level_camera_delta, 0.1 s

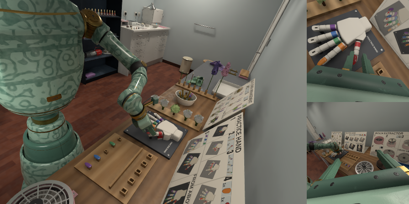R -404 211 183, 97 20 13, 14 -5 -99, 110. L 85 501 553, 56 81 17, 29 0 -96, 24. Base. Camera 572, 9 53 84, 98 -18 0

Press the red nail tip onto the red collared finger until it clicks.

R500500500 L503501493 B500500500
